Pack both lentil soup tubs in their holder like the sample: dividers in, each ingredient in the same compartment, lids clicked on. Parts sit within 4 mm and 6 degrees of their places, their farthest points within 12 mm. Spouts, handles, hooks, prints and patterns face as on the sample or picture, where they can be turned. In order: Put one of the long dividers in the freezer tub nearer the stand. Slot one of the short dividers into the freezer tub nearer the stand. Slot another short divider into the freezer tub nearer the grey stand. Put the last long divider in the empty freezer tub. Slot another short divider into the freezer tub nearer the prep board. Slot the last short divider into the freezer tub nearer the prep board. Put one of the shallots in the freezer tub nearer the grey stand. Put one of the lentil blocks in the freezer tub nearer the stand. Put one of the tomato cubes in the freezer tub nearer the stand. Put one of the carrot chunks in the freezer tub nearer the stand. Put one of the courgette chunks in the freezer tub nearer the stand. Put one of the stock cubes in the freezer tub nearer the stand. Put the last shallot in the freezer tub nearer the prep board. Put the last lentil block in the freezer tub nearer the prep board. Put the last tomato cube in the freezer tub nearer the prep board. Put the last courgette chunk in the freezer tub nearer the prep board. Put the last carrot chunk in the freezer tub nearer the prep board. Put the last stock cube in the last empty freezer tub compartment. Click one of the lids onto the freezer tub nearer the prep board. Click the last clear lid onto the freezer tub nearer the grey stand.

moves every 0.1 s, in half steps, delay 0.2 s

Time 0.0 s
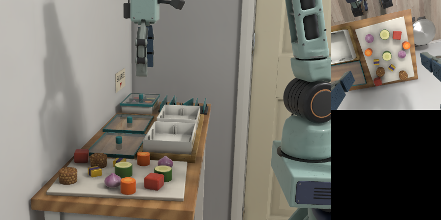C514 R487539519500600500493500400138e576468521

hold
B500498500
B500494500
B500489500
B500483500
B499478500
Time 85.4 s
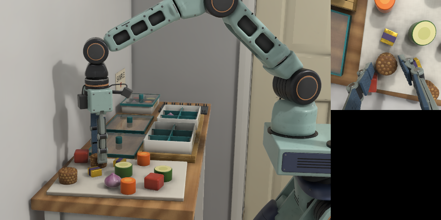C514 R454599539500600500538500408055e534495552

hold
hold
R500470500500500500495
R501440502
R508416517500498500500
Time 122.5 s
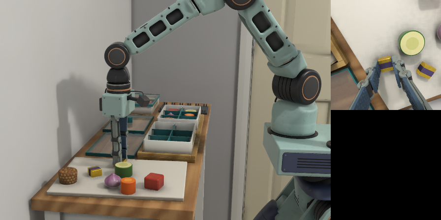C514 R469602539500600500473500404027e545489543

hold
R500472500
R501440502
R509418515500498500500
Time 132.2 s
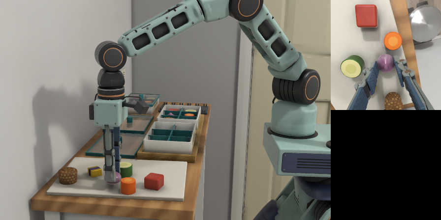C514 R468594504500600500487500401036e547494532

R520442563
R530474588
R533494598
R533502598
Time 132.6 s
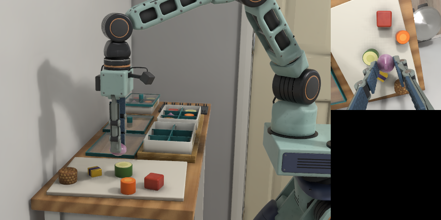C514 R472582514499600500487500401036e551487537

R534504597
R534504597e530474535
R533502598
R533504598
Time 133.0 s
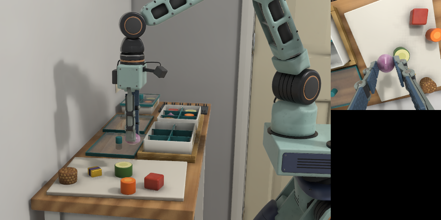C514 R479582536499600500487500401036e559479548

R533502598
R534502600
R534502597
R534504597
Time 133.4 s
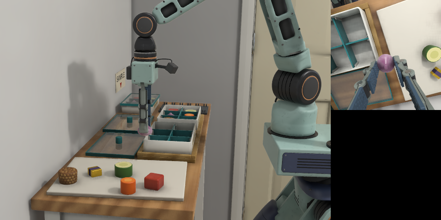C514 R486582558500600500487500401036e565474556

R532504597
R528506589
R522510564
R512514536
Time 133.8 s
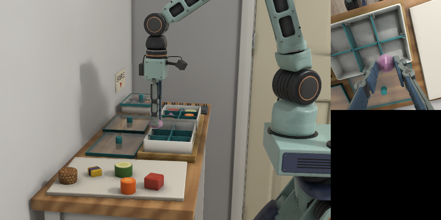C514 R494583579500600500487500401036e569471564

R505510514
hold
hold
hold
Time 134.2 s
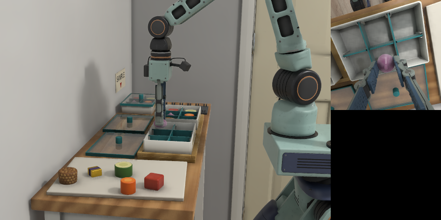C514 R496586586500600500487500401036e569471566

R500512503
R501526504
R500536503
R500538500
R500536500
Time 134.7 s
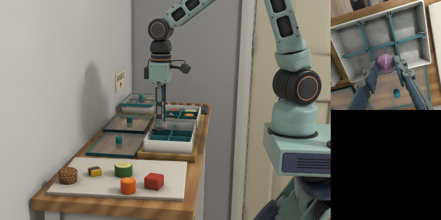C514 R496588587500600500487500401036e568472566

R500528500500500500510
R500516500500500500504
hold
hold
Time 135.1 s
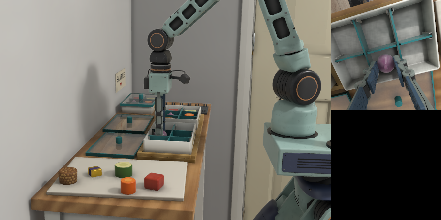C514 R496596587500600500487500401038e563474565

hold
hold
R500494500
R500482500
R500466500
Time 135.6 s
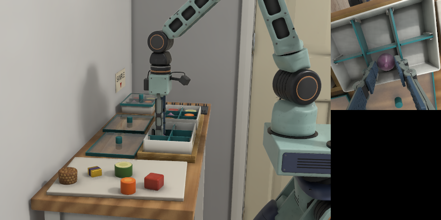C514 R496596587500600500487500401040e563474565

R498454497500498500519
R483454478500486500500
R466462456500474500500
R455480441500466500500e479510476
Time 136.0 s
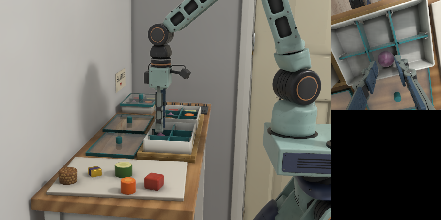C514 R496590587500600500488500401043e567472566

R452496441500464500500
R452504441500464500500
R451504439500464500500
R452504438500464500500
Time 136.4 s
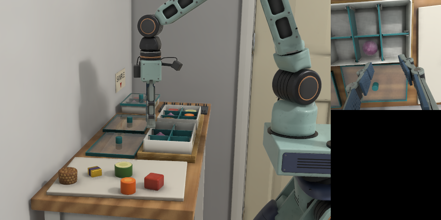C514 R486585574500600501515501401059e562474561

R452504438498462501500
R452504438498462501500
R452504441498464501500
R454504440498464501500
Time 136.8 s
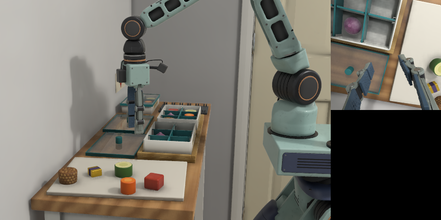C514 R477585562500600501539501408059e556478558

R454504440498464501500
R451504439498464501500
R452504441500464500500
R454504440500464500500
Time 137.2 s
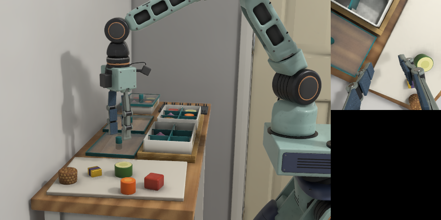C514 R466586548500600500563500422059e548484554

R452504438498464501500
R451504439498464501500
R452504441498464501500
R452504438498464501500
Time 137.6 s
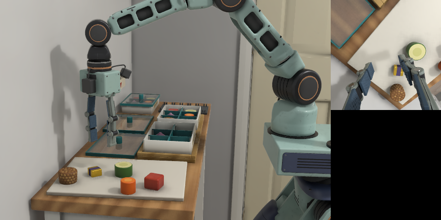C514 R456587535501600501582500443059e538493549

R451504439498464501500
R452504441498464501500
R455506444498466501500
R467510460500476503500
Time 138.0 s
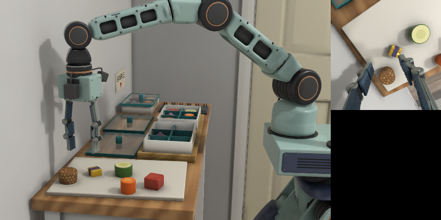C514 R445588521501600501595499467059e528506545

R481514475500486503500
R491508489498492501500
hold
hold
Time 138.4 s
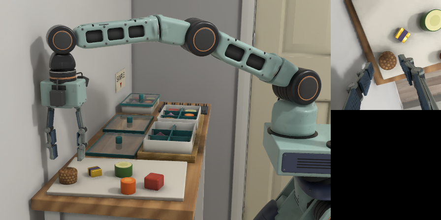C514 R438590512500600501599500486059e521521541

R499498498
hold
R500500500
hold
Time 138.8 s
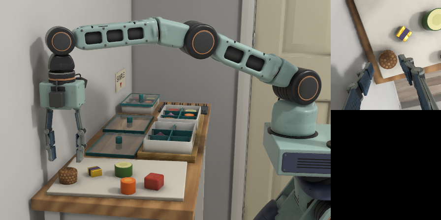C514 R438590512500600500599500488059e520522541

hold
R503518498
R508536497
R508540497
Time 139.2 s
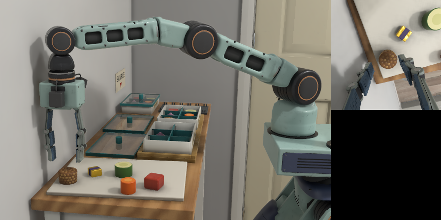C514 R438590512500600500599500488059e520522541

R502530499
R500518500
hold
hold
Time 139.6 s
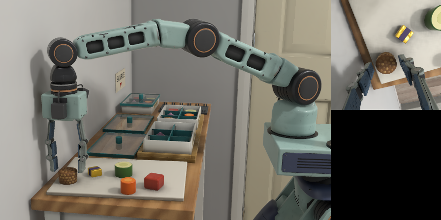C514 R439598511500600500599500488059e521521541

R500498500500500500483
R500500500
hold
hold
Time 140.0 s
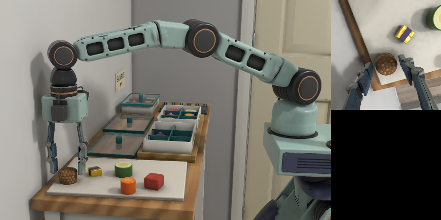C514 R439598511500600500599500488059e521521541

hold
hold
R500472500500500500495
R501440502500502500500
R513416513500506500500
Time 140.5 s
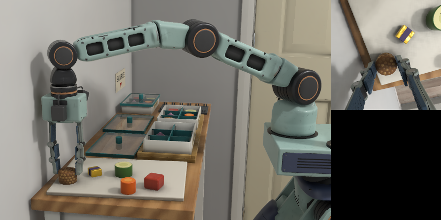C514 R439598511500600500599500488046e521521541

R526414528500510500500
R544442547500518500500e551408517
R559476563502524499500
R569494570502526499500
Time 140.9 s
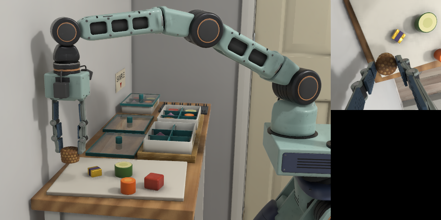C514 R441583514500600500599500483046e525512543

R575500578502530499500
R578504582500532497500
R577504580500530497500
R577504580502530499500
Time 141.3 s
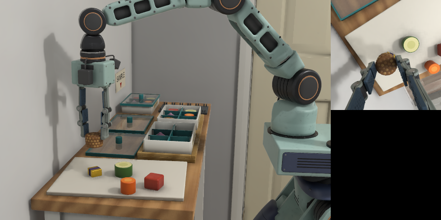C514 R456579529499600500593501464046e540491549

R578504579502530499500
R577504580500530497500
R577504580500530497500
R577504580500530497500
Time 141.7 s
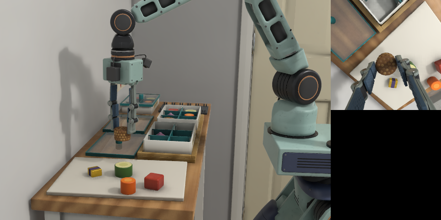C514 R473580547499600500582501443046e555478557

R573504575502530499500
R555508559502524499500
R536514540502514499500
R517512519500508497500
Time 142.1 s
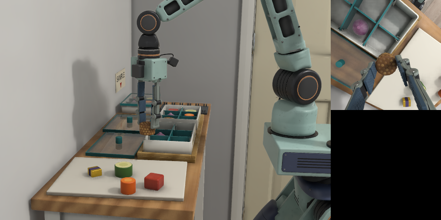C514 R489582564499600499567500425046e568471564

R505504506
R500500500502500499500
hold
hold
